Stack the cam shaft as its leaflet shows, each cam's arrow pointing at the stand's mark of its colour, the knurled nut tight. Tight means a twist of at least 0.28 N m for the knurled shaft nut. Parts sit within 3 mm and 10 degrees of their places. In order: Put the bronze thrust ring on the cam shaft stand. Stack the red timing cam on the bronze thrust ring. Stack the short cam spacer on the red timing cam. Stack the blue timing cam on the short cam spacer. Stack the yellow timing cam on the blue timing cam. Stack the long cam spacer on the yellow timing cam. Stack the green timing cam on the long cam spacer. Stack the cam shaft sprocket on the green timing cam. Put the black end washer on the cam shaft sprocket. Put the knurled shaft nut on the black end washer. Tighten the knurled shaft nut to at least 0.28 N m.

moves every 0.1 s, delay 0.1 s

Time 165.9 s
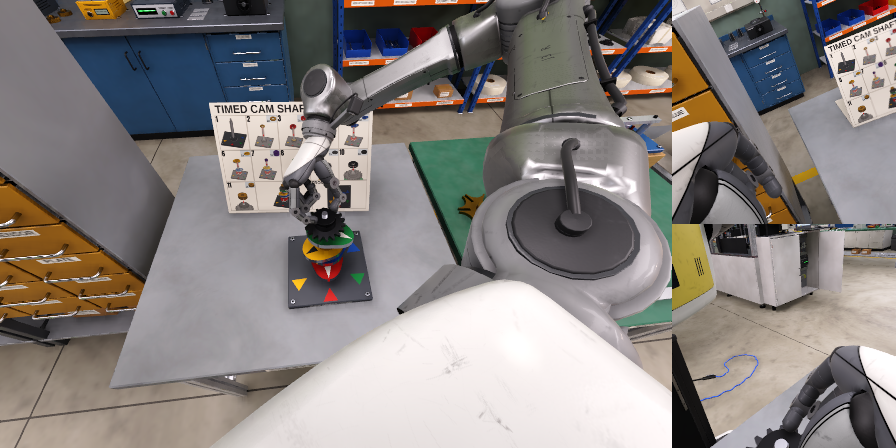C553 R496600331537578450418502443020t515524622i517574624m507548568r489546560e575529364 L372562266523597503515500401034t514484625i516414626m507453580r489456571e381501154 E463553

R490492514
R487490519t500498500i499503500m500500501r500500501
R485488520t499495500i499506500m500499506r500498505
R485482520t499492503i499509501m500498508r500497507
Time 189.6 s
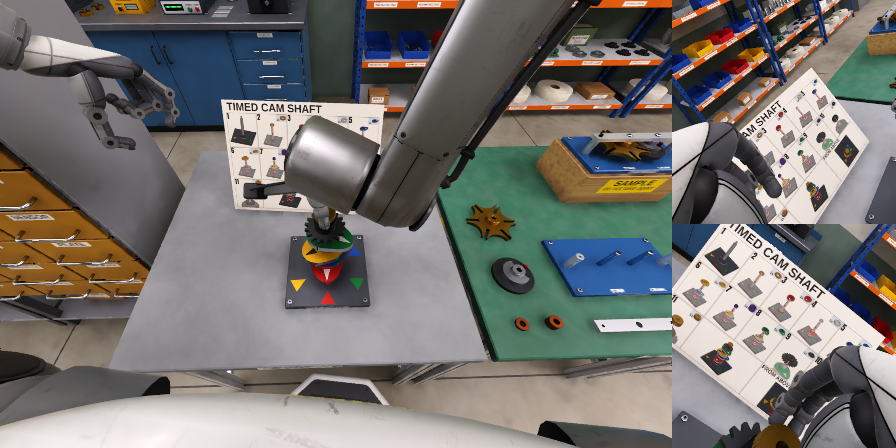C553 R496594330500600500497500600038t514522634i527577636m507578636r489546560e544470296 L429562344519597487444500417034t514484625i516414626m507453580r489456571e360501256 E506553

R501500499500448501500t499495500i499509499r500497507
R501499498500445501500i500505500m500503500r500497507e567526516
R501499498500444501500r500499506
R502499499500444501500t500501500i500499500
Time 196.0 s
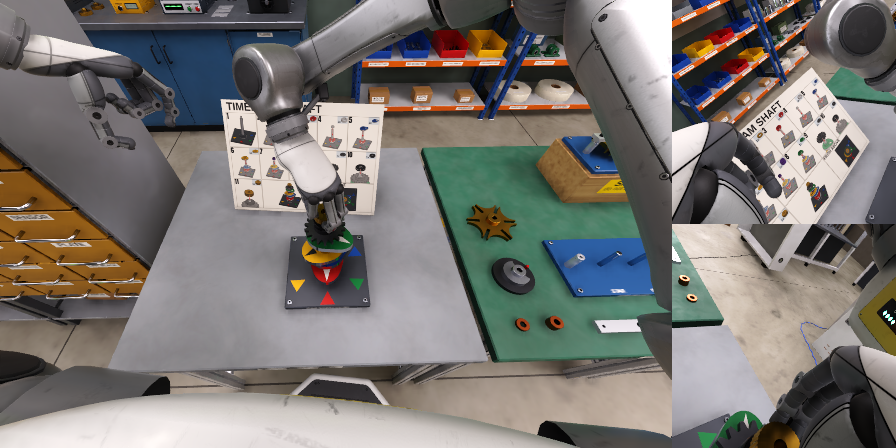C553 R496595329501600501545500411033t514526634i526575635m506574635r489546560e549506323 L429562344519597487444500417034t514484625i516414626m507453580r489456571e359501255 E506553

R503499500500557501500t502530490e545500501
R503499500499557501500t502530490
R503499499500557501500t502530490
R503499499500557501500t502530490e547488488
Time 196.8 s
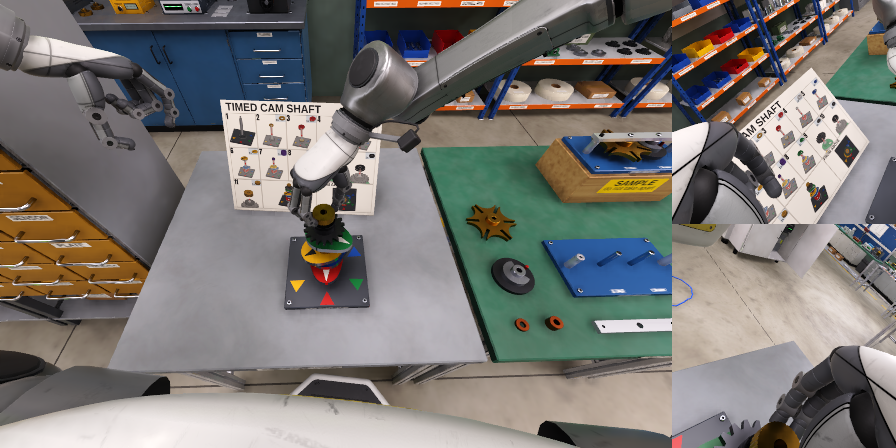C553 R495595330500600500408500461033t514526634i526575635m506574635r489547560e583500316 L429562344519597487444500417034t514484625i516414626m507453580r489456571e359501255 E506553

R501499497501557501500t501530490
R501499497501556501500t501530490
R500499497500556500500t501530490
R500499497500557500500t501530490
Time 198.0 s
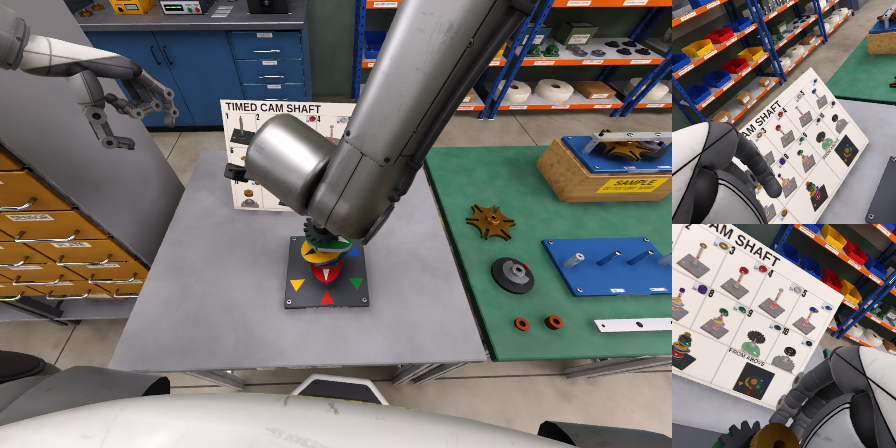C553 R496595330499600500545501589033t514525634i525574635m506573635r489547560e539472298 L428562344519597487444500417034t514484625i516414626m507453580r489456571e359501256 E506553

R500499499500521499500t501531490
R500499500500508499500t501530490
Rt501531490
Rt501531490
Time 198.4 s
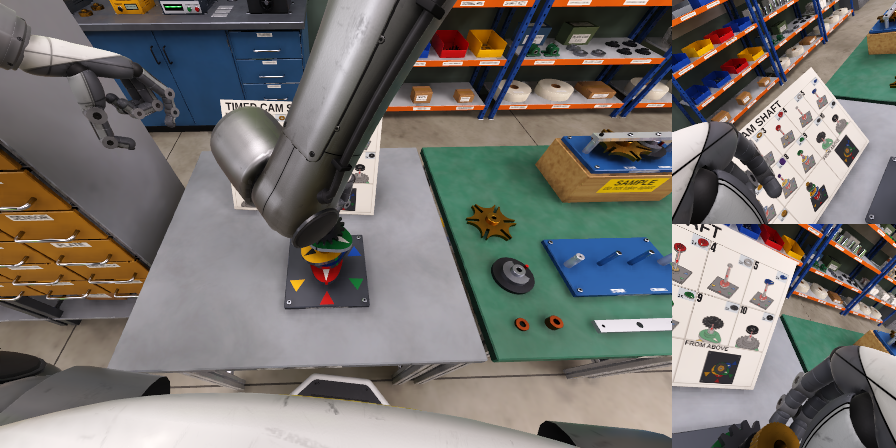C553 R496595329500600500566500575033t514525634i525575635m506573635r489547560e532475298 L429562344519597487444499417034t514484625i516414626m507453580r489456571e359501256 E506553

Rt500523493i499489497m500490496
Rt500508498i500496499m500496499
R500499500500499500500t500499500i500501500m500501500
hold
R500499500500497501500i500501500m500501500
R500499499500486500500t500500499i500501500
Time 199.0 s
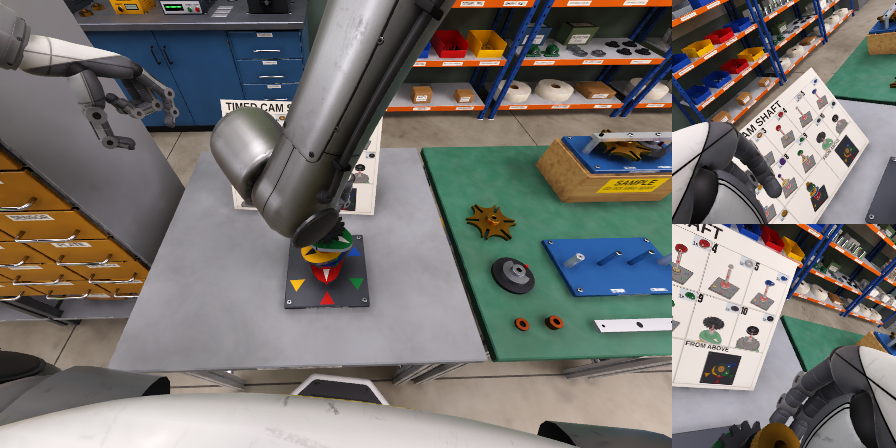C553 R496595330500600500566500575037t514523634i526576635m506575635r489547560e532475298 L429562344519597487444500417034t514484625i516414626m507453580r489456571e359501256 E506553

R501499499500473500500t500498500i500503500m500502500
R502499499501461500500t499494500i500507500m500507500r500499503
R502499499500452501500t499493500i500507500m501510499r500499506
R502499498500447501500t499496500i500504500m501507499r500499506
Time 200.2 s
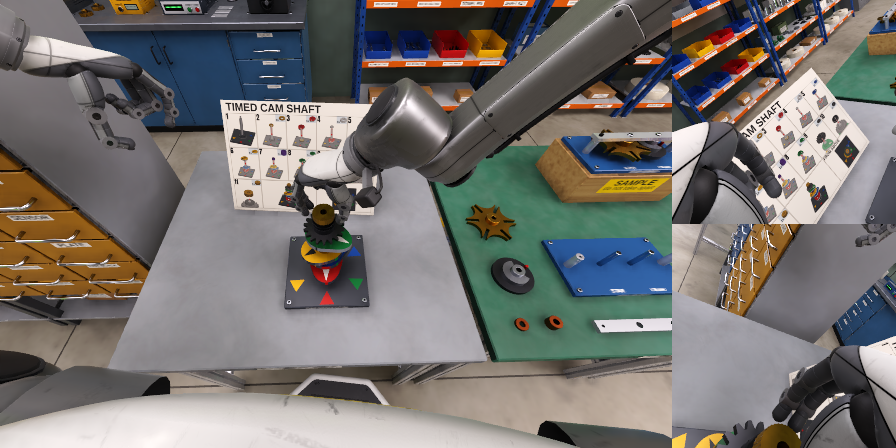C553 R495595329501600501407500538051t513517634i526584635m507584635r489543571e584487309 L428562344519597487444500417034t514484625i516414626m507453580r489456571e359501256 E506553

R501499500499446500500e491518515
R501499500499446500500
R502500500499447500500
R501499500499447500500e464517518
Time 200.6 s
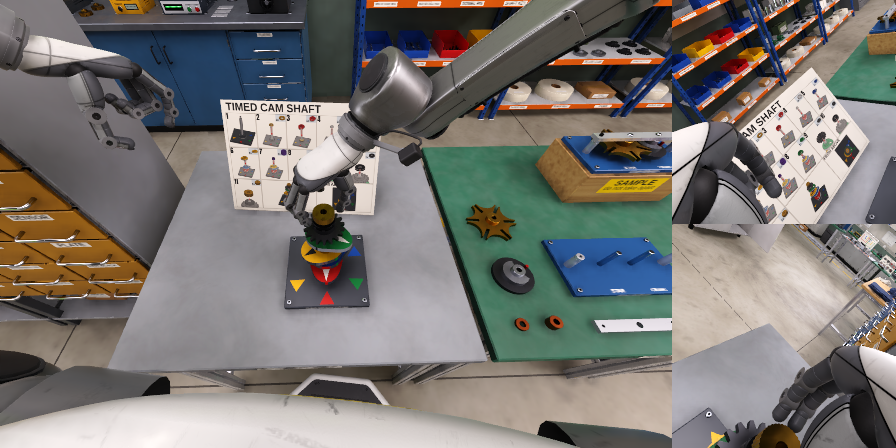C553 R496595329500600501408501462051t513517634i526584635m507584635r489543571e581493314 L428562344519597487444500417034t514484625i516414626m507453580r489456571e359501255 E506553

R501499500499446499500
R499499499499446499500
R499500499500447499500
R500499499500447499500e451509505
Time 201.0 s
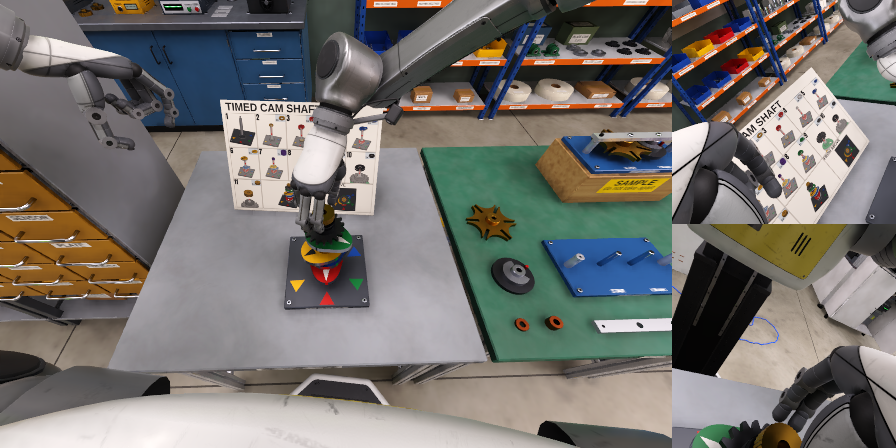C553 R496595329499600500461500408051t513517634i526584635m507584635r489543571e567500320 L428562344519597487444500417034t514484625i516414626m507453580r489456571e359501255 E506553

R500499499500447499500
R500499498500446499500
R500499498501446499500e459498494
R500499498501446499500
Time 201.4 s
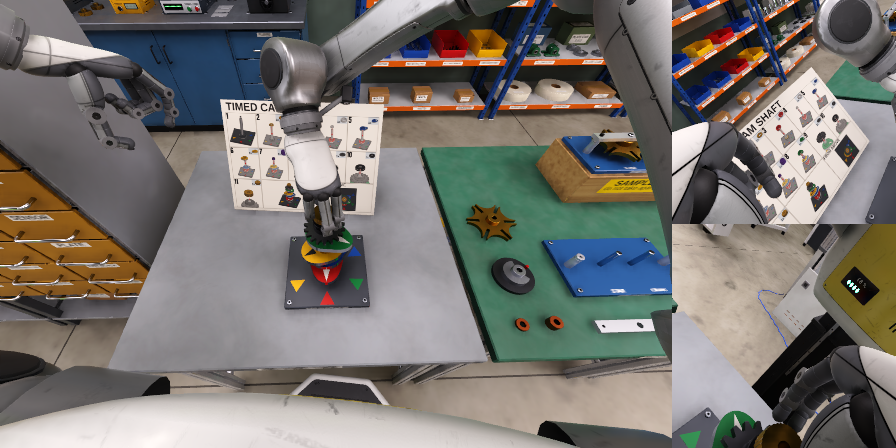C553 R496595329499600500536500407051t513517634i526584635m507584635r489543571e550502322 L429562344519597487444500417034t514484625i516414626m507453580r489456571e359501255 E506553

R499498498501447499500
R500499499501447499500
R500499499501446499500e480484486
R500498498501446499500
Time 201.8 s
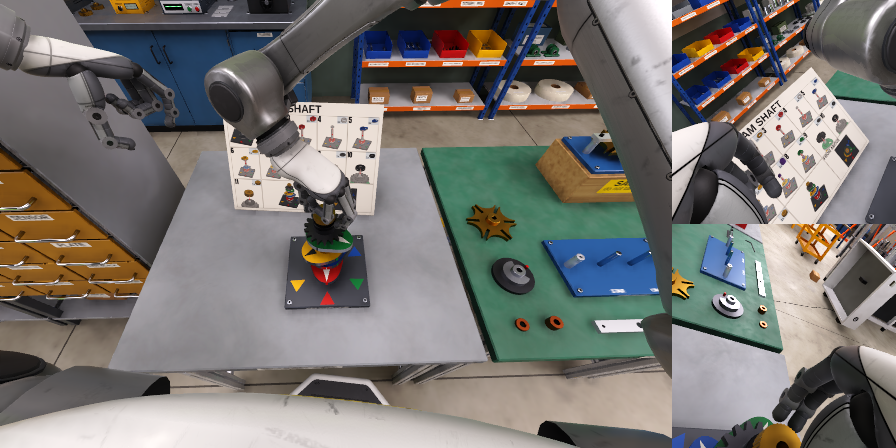C553 R496595330499600500591501459051t513517634i526584635m507584635r489543571e539499318 L429562344519597487444500417034t514484625i516414626m507453580r489456571e360501255 E506553

R500498498501446499500
R500499498501446499500
R500499498501446500500e507481490
R500499498500447500500
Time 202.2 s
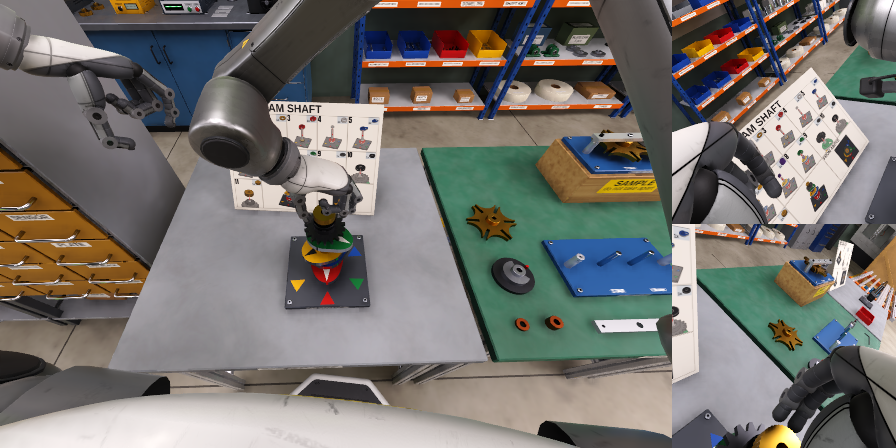C553 R496595330500600500594500535051t513517634i526584635m507584635r489543571e537491313 L429562344519597487444500417034t514484625i516414626m507453580r489456571e359501256 E506553

R501498498500447500500
R501498498501446500500e529487495
R500498498501448501500
R500499498500455500500e533494499
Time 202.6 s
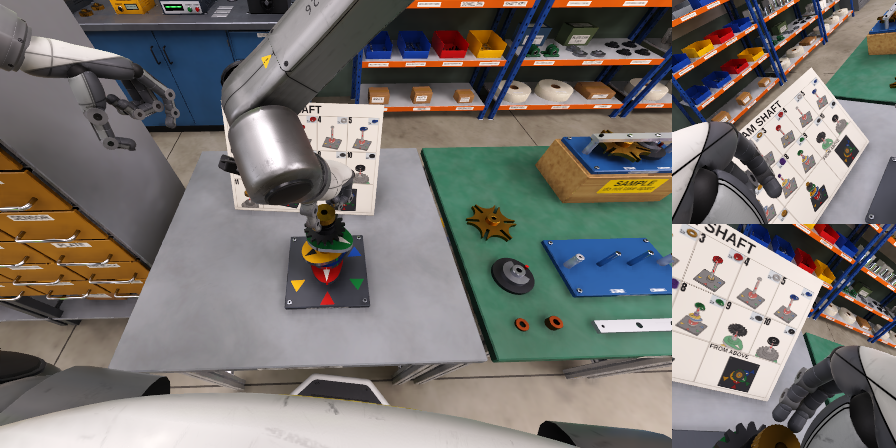C553 R496595330500600500542500591051t513517634i526584635m507584635r489543571e546484310 L429562344519597487444500417034t514484625i516414626m507453580r489456571e359501256 E506553

R501499498500465500500
R501499498500480501500
hold
hold
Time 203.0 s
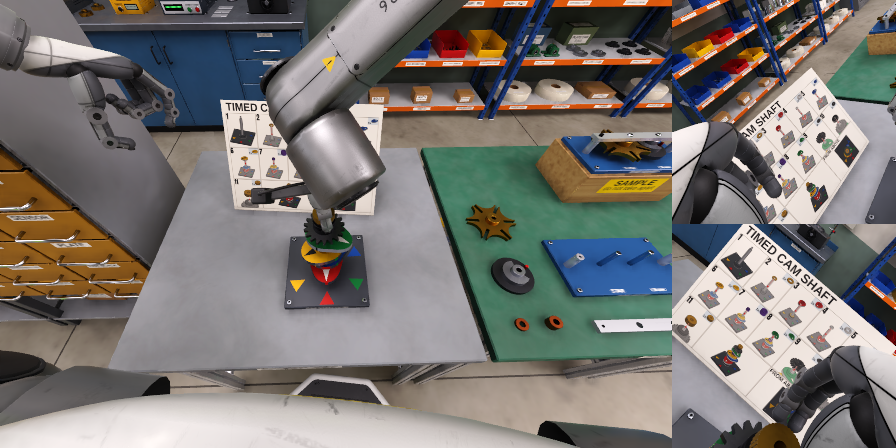C553 R496595330500600500493500600051t513517634i526584635m507584635r489543571e557482310 L429562344519597487444500417034t514484625i516414626m507453580r489456571e359501256 E506553

Rt500501500i500498500m500498500
Rt501505500i500495500m500495500
R501499499500501500500i500495500m500495500
R501499499500504500500i500495500m500495500
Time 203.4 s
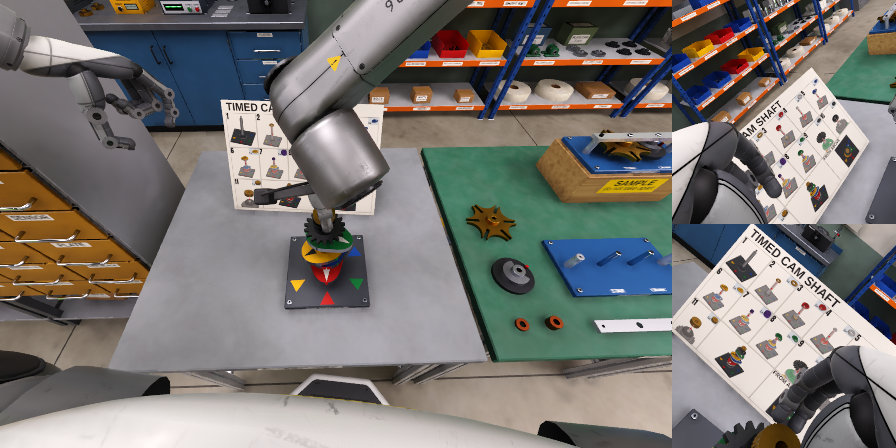C553 R496595330500600500492500600047t513519634i526582635m507582635r489543571e558482310 L429562344519597487444500417034t514484625i516414626m507453580r489456571e359501256 E506553

R501500499501515500500t500503500i500495500m500495500
R501500499500528500500t500503500i500495500m500495500e473502500
R500500499500541500500t501503500i500495500m500495500
R500499499500551500500t500499500i500501500m500495500
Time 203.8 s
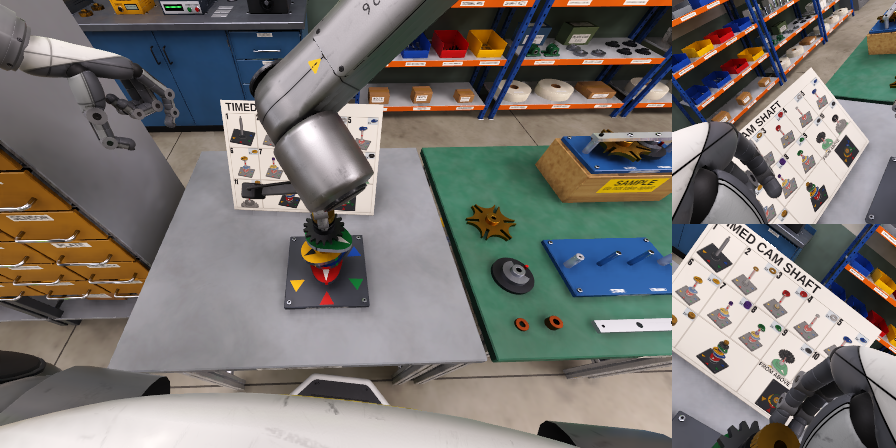C553 R496595330499600500513500599037t514522634i526576636m507576635r489543571e552483310 L429562344519597487444500417034t514484625i516414626m507453580r489456571e359501256 E506553

R500499498500555500500t500506499i499498499m500497499
R501500498500556500500t502518496i499492498m499492497r500501498e470517505
R501500498499556499500t503529492i498486496m499487494r500500497
R501500499499557500500t503530491i498486496m499486494r500500497
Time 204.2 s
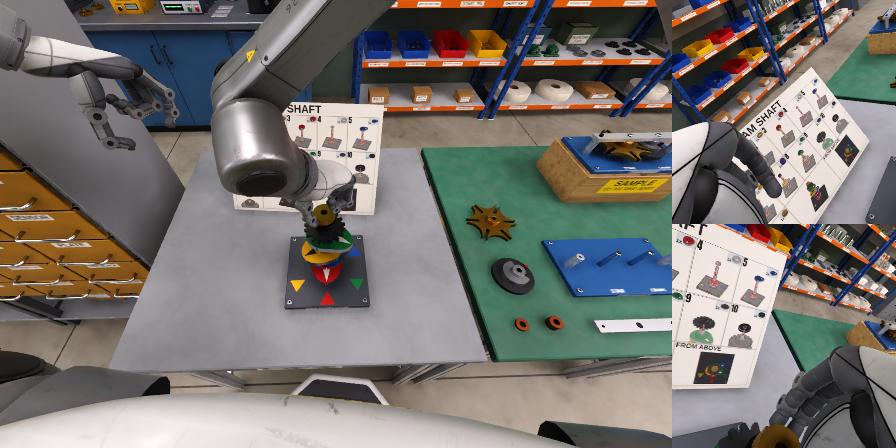C553 R496595330499600501571500570036t514522634i525575635m507575636r489543571e540488311 L429562344519597487444500417034t514484625i516414626m507453580r489456571e359501256 E506553

R501500499499557500500t503530491i498485496m499485494r500500497
R501499499500556500500t503529491r500500497e499521512
R501500499500556500500t502529491r500500497
R501500499500556501500t502529491r500501497
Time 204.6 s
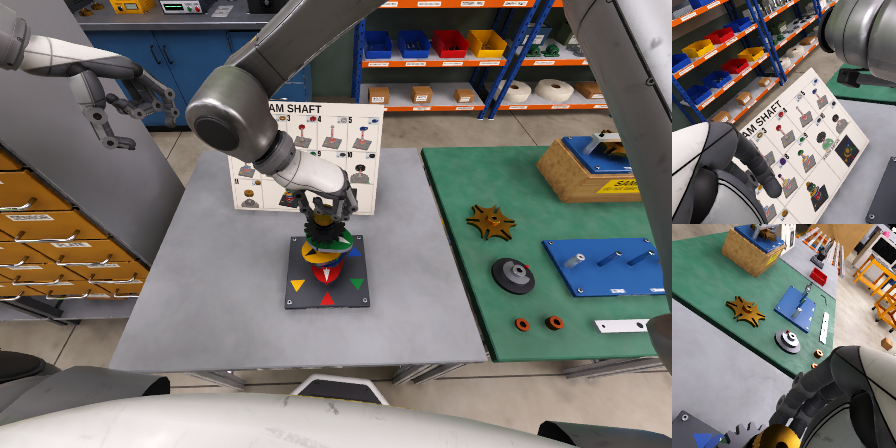C553 R496595329500600500599500485034t514524634i525574635m507575635r489544566e537496316 L429562344519597487444500417034t514484625i516414626m507453580r489456571e359501255 E506553

R501499499499556501500t502529491r500501497e521515513
R501499499499556501500t502529491r500501497
R501500499500557501500t502529491
R501499499500557501500t502529492m500484494r500501498e539504506
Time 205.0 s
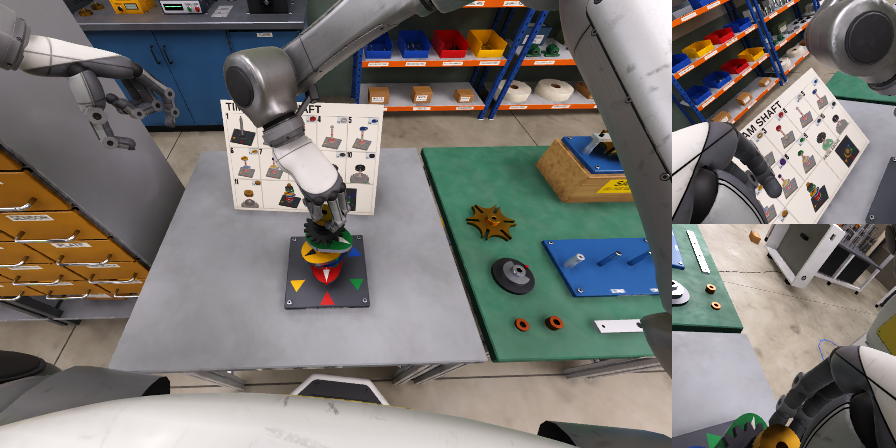C553 R496595329500600500557500418033t514525634i526574635m506575635r489545562e545502321 L429562344519597487444500417034t514484625i516414626m507453580r489456571e359501255 E506553

R501499499500556501500t502529491
R501499500500556501500t502529491r500502499
R501500500500557502500t502529491
R501499500500557502500t502529491e547489491
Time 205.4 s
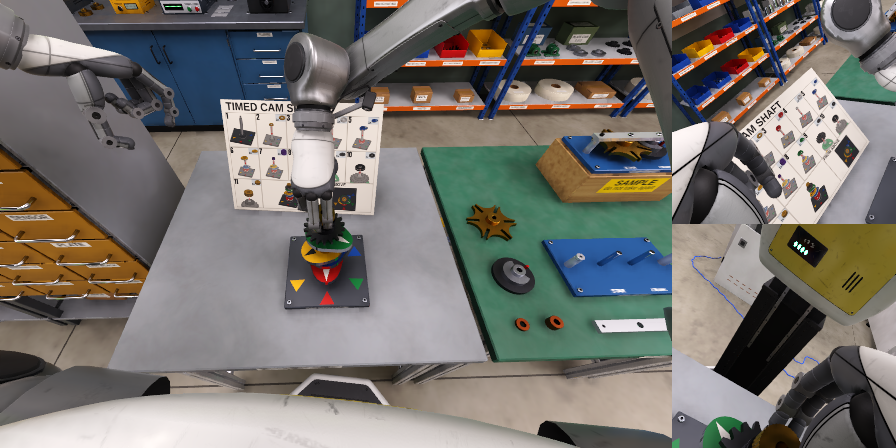C553 R496595329501600500489500401034t514524634i526574635m507575635r489545561e561501321 L429562344519597487444500417034t514484625i516414626m507453580r489456571e359501255 E506553

R502499500500557501500t502529491
R501499500501557501500t502529491
R501499500501557501500t502529491
R502499500501557502500t502529491i498486496
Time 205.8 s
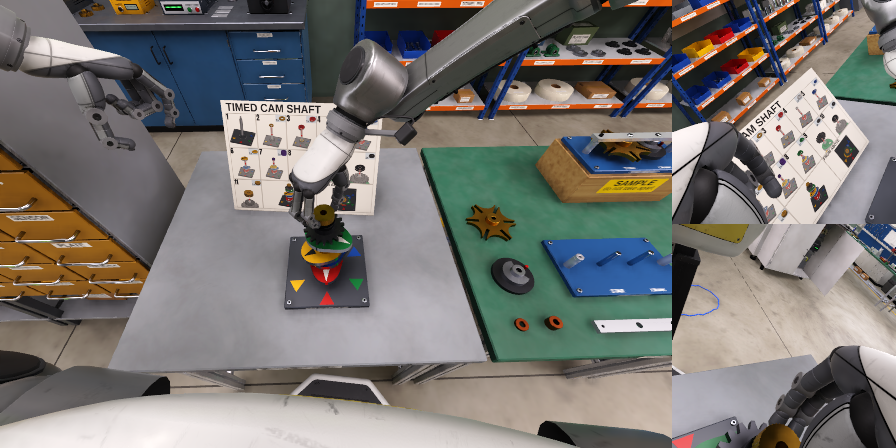C553 R495596329501600499414501449034t514524634i526574635m508575635r489547560e578495316 L429562344519597487444500417034t514484625i516414626m507453580r489456571e359501256 E506553

R502499499501556501500t502529491
R501499499501556501500t502529491
R501499499501556500500t502529491
R502499499501557500500t502530491
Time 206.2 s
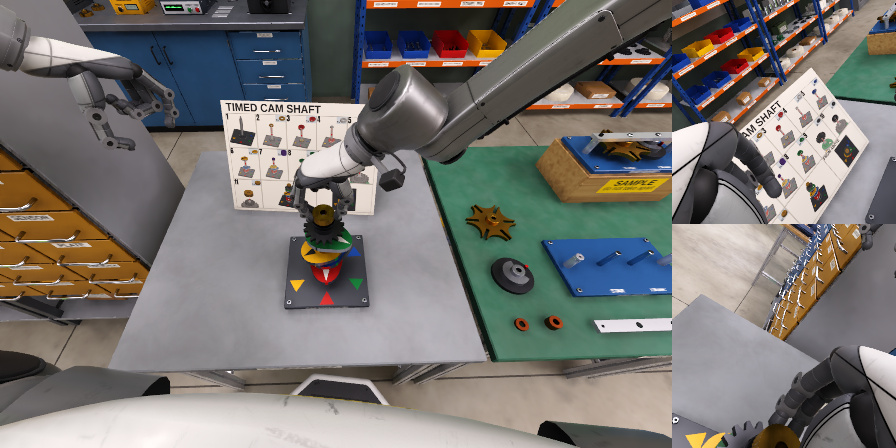C553 R495596330500600499404500528033t514524634i526573635m508574635r489547560e584489310 L428562344519597487444500417034t514484625i516414626m507453580r489456571e359501256 E506553

R501499499501557500500t502529491e460483497
R501499499501556499500t502529491
R501499499501556499500t502529491e431477489
R501499499502556499500t502530491
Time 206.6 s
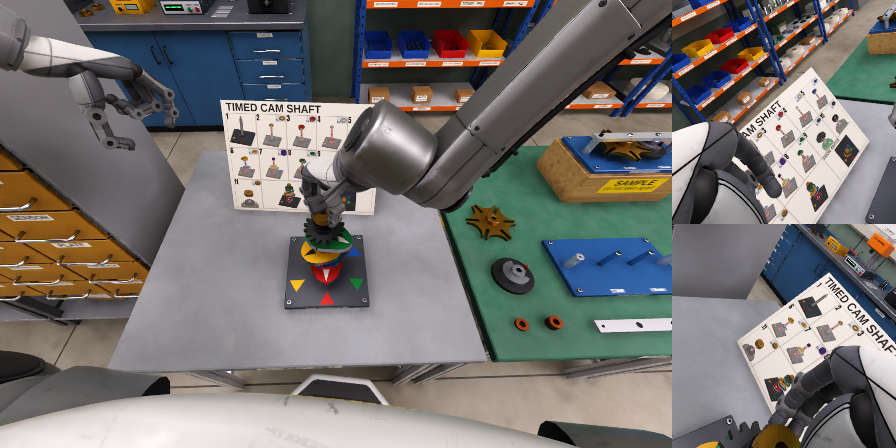C553 R495595330499600498455501589033t514524634i526573635m508574635r489547560e570482308 L428562344519597487444499417034t514484625i516414626m507453580r489456571e359501256 E506553

R501499499502556498500t502529491e424482477
R502499499501556498500t502530491
R502499499501557499500t502530491m499485494
R501499499500555499500t502530491e463512501
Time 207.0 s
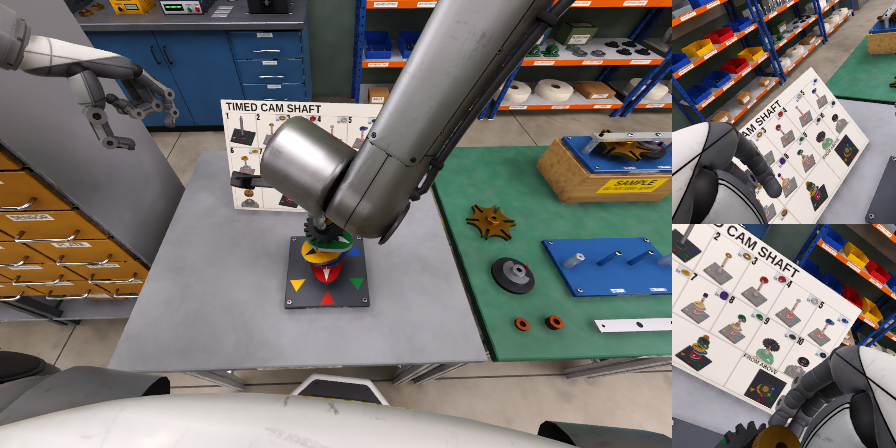C553 R496595330499600500534501594033t514524634i526573635m508574635r489547560e542474301 L429562344519597487444500417034t514484625i516414626m507453580r489456571e359501256 E506553

R501499498500547499500t502530491e484522516
R501499498499536499500t502530491
R501499498500520499500t502530491e493512508
R500499498500507499500t502530491
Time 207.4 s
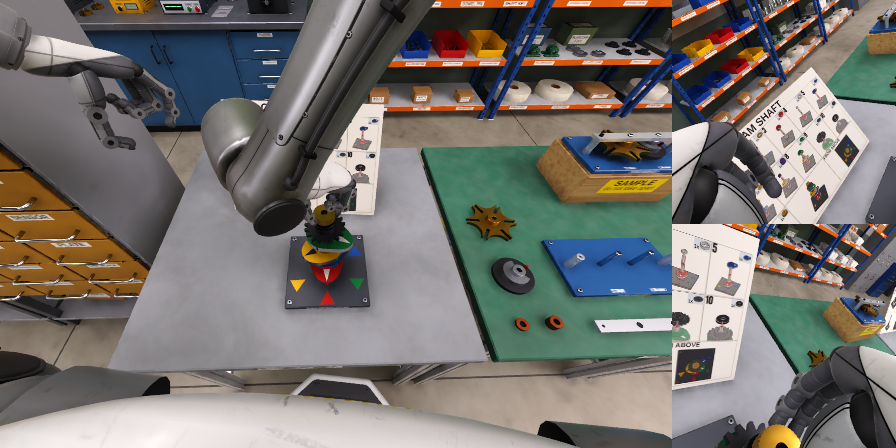C553 R496595330499600500583501556033t514524634i526573635m507574635r489547560e534480304 L429562344519597487444500417034t514484625i516414626m507453580r489456571e359501256 E506553

Rt502530491
Rt501522495i499491498m499489496
Rt501517496i499493498m499491497
Rt500506499i500498499m500497499
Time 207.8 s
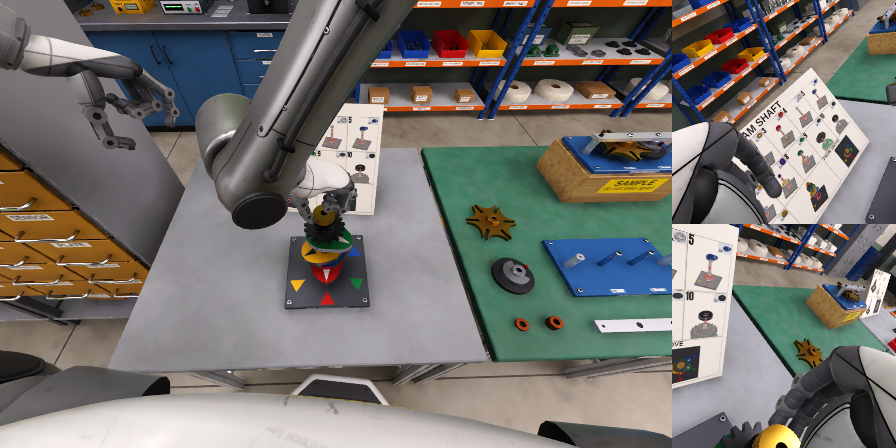C553 R496595330500600500589500546034t514524634i526573635m507575635r489547560e533481305 L429562344519597487444500417034t514484625i516414626m507453580r489456571e359501256 E506553

R501499498500499500500t500500499i499500500m501500500
Rt500499500
R501499499500497500500i499500500m500500499
R501499499500486500500t500499500i500501500m500501500
R501499499501473500500t500498500i500503500m500503500
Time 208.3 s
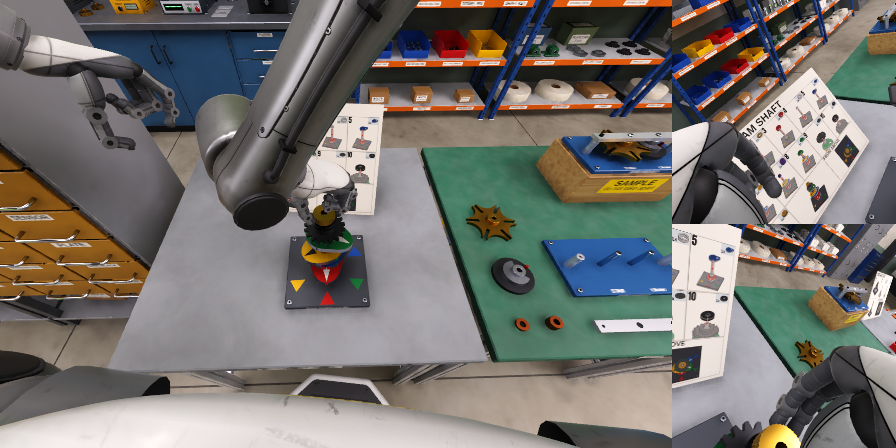C553 R496595330500600500588500547038t514522634i526575635m508576636r489547560e533481304 L429562344519597487444500417034t514484625i516414626m507453580r489456571e359501256 E506553

R501500498501459500500t499495500i501507500m499508500r500499503
R501500499500450500500i500508500r500497506
R502500498500446501500t500497500i500505500r500497507
R502499498500445501500m500501500r500498507e556506514
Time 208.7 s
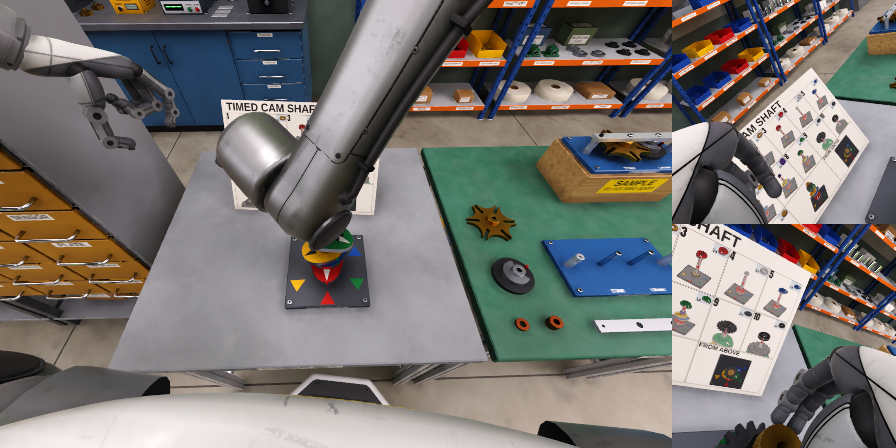C553 R496595330501600500551499586048t513518634i526582635m507583635r489545563e542479305 L429562344519597487444500417034t514484625i516414626m507453580r489456571e359501256 E506553

R502499498500445501500t500501500
R501499499500445501500r500500503e568519513
R501500499500445501500
R502500499499445501500r500500501e561521504
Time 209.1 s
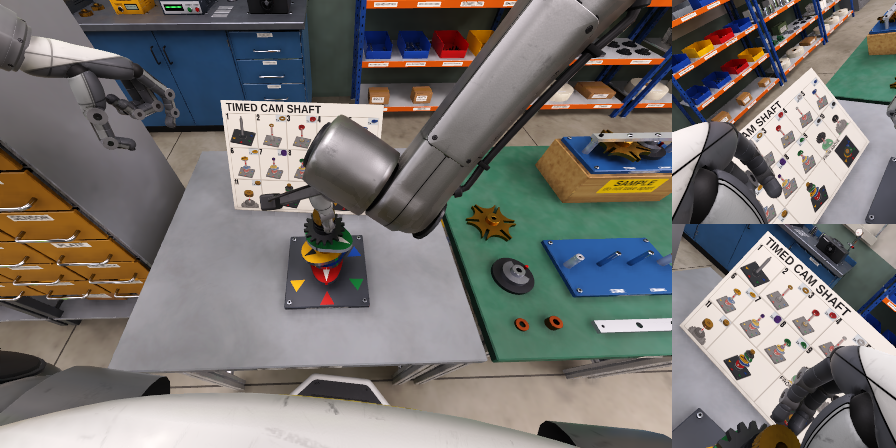C553 R495595330501600500474500597050t513517634i526584635m507584635r489543570e566483310 L429562344519597487444500417034t514484625i516414626m507453580r489456571e359501256 E506553

R502500499499445501500
R502499499499445501500
R502499500499445502500
R501499500499445502500
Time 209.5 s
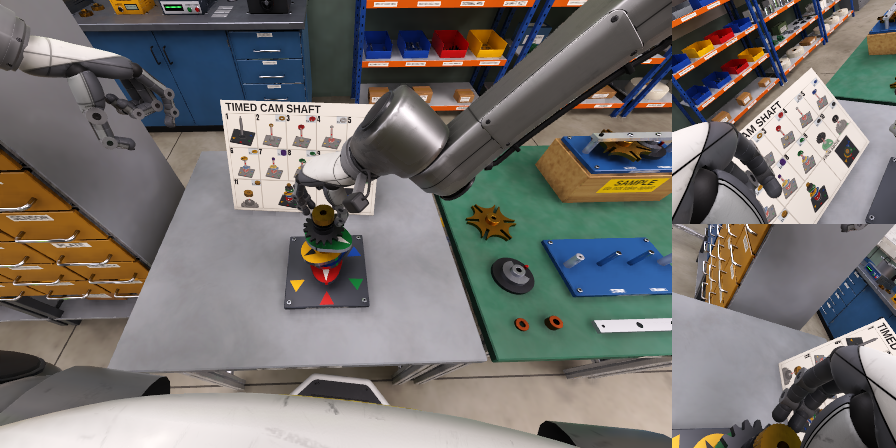C553 R495596329501600501413501549050t513518634i526584635m507584635r489543571e584489310 L428562344519597487444500417034t514484625i516414626m507453580r489456571e359501256 E506553

R501499500499445501500e485506509
R501499500500445500500
R502500500499446499500
R501500500499446499500
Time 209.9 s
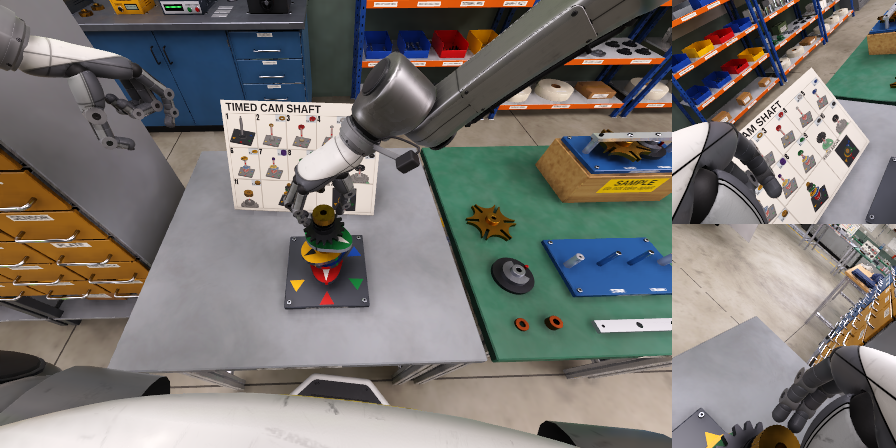C553 R495595329500600501402500481050t513518634i526584635m507584635r489543571e580491312 L428562344519597487444500417034t514484625i516414626m507453580r489456571e359501256 E506553

R501499500499445499500
R501499499499445499500
R501499499499445499500e452514510
R500500499500445499500
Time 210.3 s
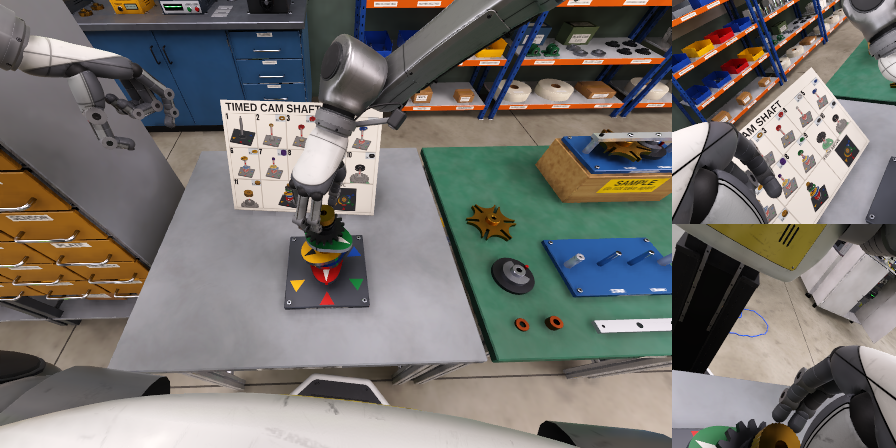C553 R496595329499600501454500411050t513518634i526584635m507584635r489543571e566496318 L429562344519597487444500417034t514484625i516414626m507453580r489456571e359501255 E506553

R500500499500445499500
R500499499500445499500e454506499
R500499499500445498500
R500499499501446499500
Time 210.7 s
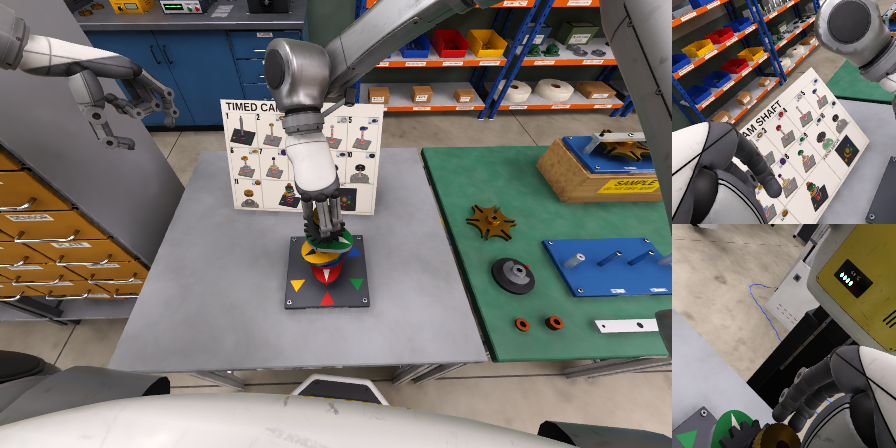C553 R496596329498600500531500405050t513518634i526584635m507584635r489543571e548500320 L429562344519597487444500417034t514484625i516414626m507453580r489456571e359501255 E506553

R500500498501445499500e468493488
R500499498501445499500
R500498498501445499500
R500498499501445499500e486483485
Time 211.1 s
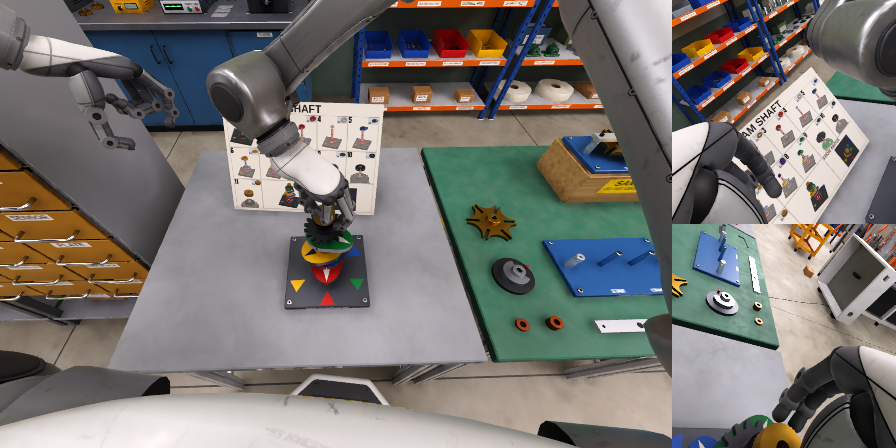C553 R496596329499600500590501455050t513518634i526584635m507584635r489543571e536496316 L429562344519597487444499417034t514484625i516414626m507453580r489456571e359501255 E506553

R501499499501445499500
R501499499501445499500
R500498499501445500500e506480488
R500498499501447500500
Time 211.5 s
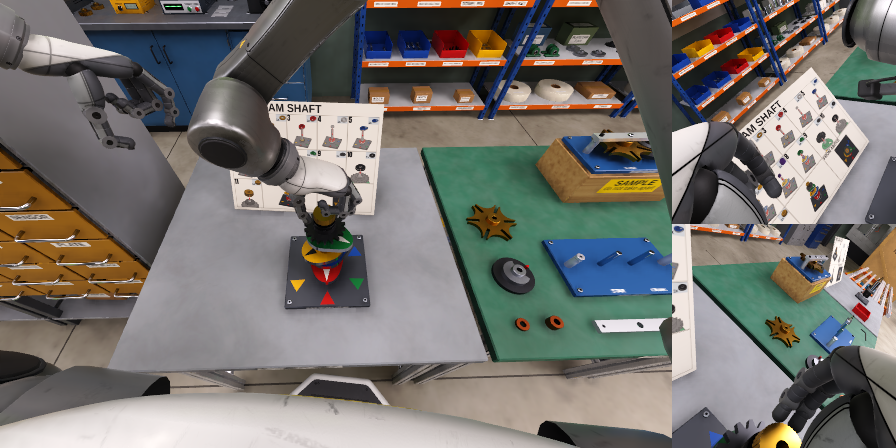C553 R496596330500600500594500533050t513518634i526584635m507584635r489543571e534489311 L429562344519597487444500417034t514484625i516414626m507453580r489456571e359501256 E506553

R500498498501454500500
R500499498500464500500
R501499498500479500500
hold
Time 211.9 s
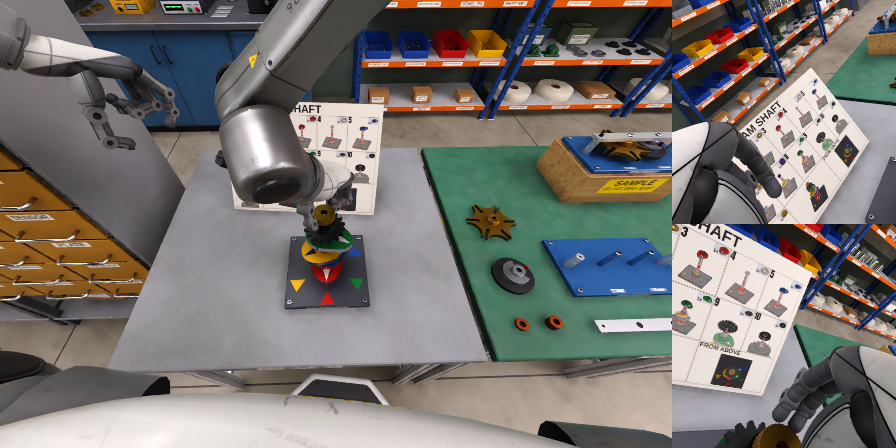C553 R496595330500600500558500581050t513518634i526584635m507584635r489543571e540482308 L429562344519597487444500417034t514484625i516414626m507453580r489456571e359501256 E506553

hold
hold
Rt500501500i500498500m500498500
R501500499500501500500t501504500i500495500m500495500
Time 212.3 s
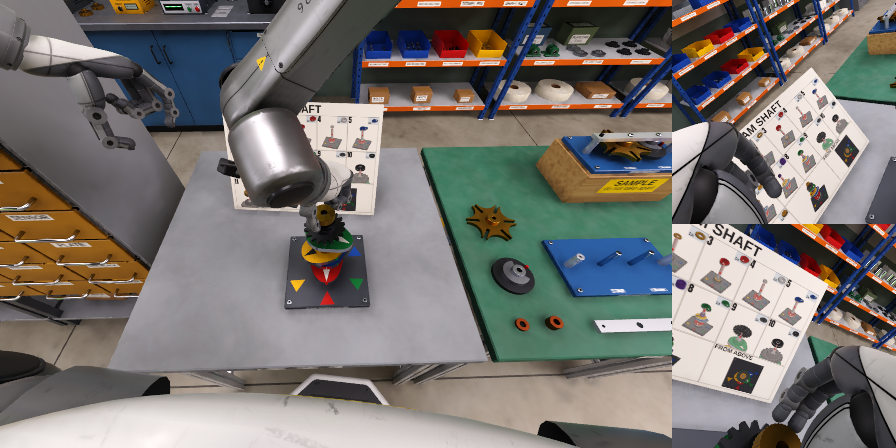C553 R496595329500600500548500588050t513518634i526584635m507584635r489543571e542482308 L429562344519597487444500417034t514484625i516414626m507453580r489456571e359501256 E506553

hold
R501499499500504500500t501504500i500495500m500495500
R501499499500514500500t500503500i500495500m500495500e490503500
R501499499501527500500t500503500i500495500m500495500
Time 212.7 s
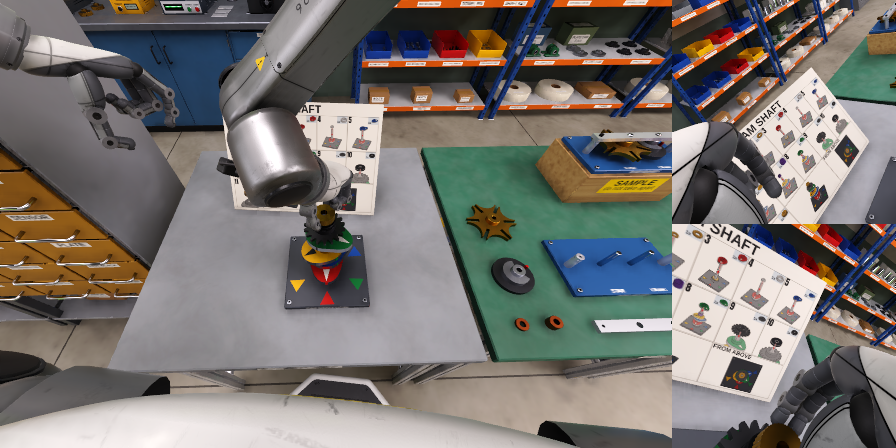C553 R496595330500600500551500586041t514521634i526578635m507579635r489543571e541482308 L429562344519597487444500417034t514484625i516414626m507453580r489456571e359501256 E506553

R500499499501540501500t501503500i500495500m499500500
R501500499500549501500t499500500i500499500m500499500
R501500498499554500500t500510499i499494499m500493498r500500499e487521511
R501500498499555500500t502521495i498489497m500488496r500500497
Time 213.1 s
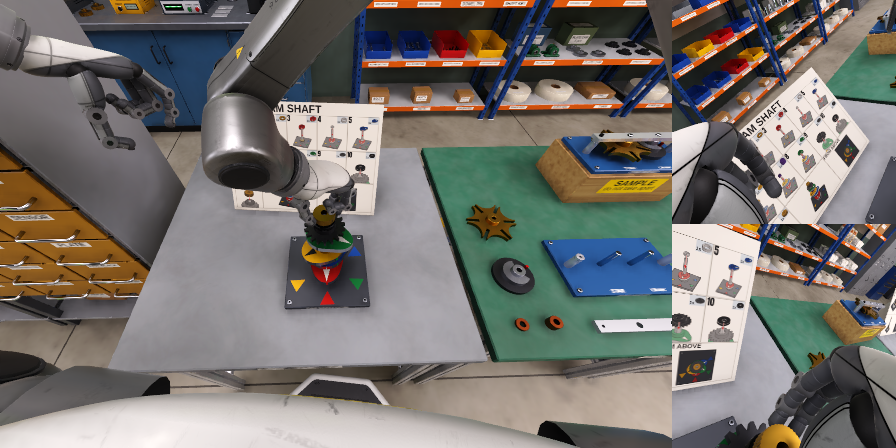C553 R496595330499600501588500548037t514523634i526575636m507578636r489543571e535487310 L429562344519597487444500417034t514484625i516414626m507453580r489456571e359501256 E506553

R501500498499554500500t502529491i497485495m499485494
R501500498500554500500t502527492r500500497e505521515
R501500498500554501500t502528491i497483495m499483494r500500497
R501500498500554501500t502528492r500500497e517516514
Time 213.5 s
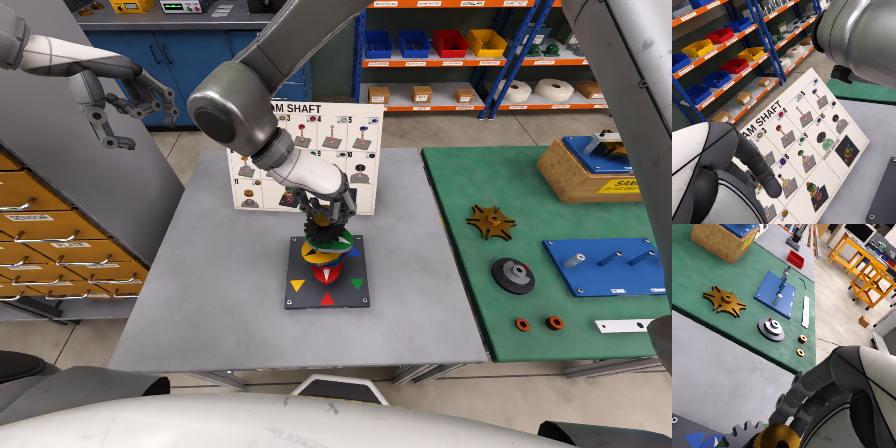C553 R496595329500600501596500471033t515526634i526575635m506576635r489543568e534495314 L429562344519597487444500417034t514484625i516414626m507453580r489456571e359501255 E506553

R501500498499554501500t502527492m500484495r500500497
R500500498499554501500t502528491r500501497
R500500498500554501500t502528491r500501497e534505509
R500500498500554501500t502528491r500501497
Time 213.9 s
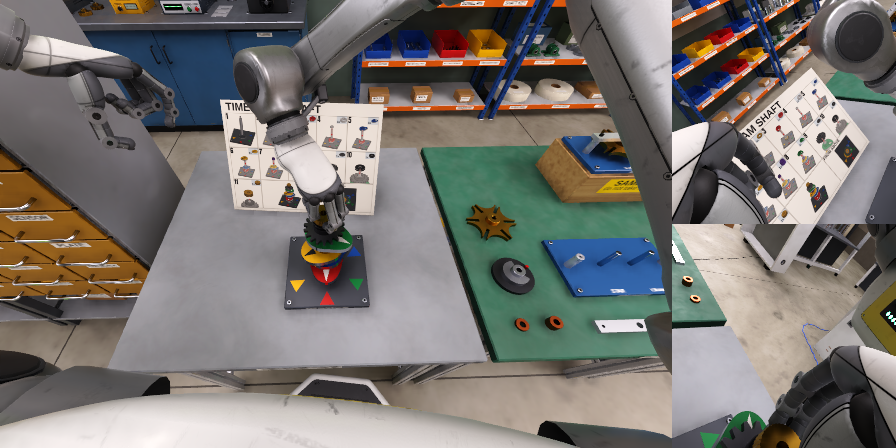C553 R496596329500600500546500411033t515526634i526574635m506575635r489544564e544500319 L429562344519597487444500417034t514484625i516414626m507453580r489456571e359501255 E506553

R500500498500554501500t502528491r500501498e541497502
R500500499500554501500t502528491
R499500499500555501500t502529491r500502499
R500499500500555502500t502529491e544490490
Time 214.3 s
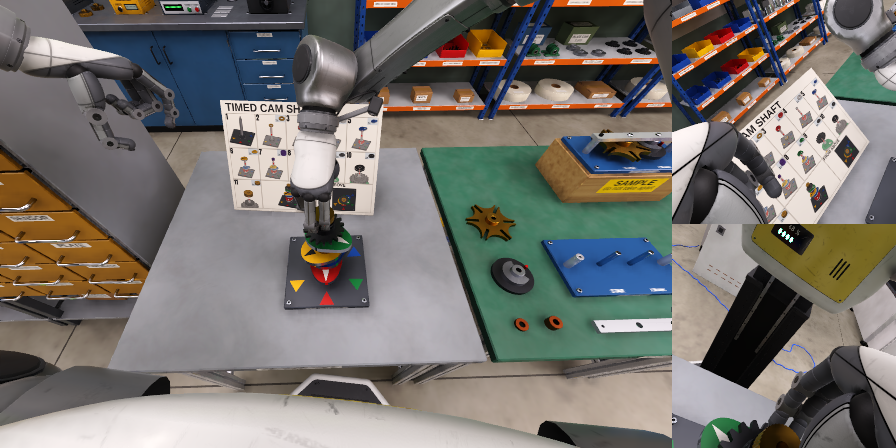C553 R495596329501600500469501405033t514525634i526574635m506575635r489545561e560498320 L428562344519597487444500417034t514484625i516414626m507453580r489456571e359501255 E506553

R500499500500554502500t502529491
R500500500500554501500t502529491
R500500500501554501500t502529491
R500500500501554501500t502530491i498485496m500486495
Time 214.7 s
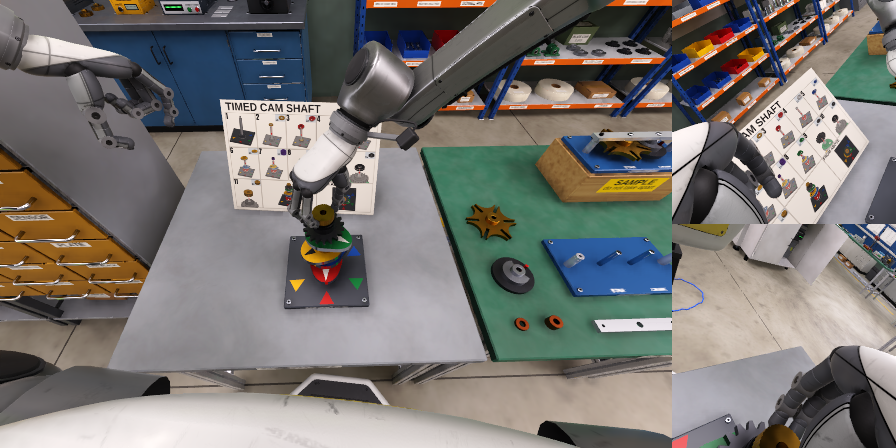C553 R495595329501600499410500456033t514525634i526573635m506574635r489547560e577492314 L428562344519597487444500417034t514484625i516414626m507453580r489456571e359501256 E506553

R500500500501554501500t502530491
R500500500501554501500t501530491
R501500500501554501500t501530491
R501500500501554500500t501530491e483497504
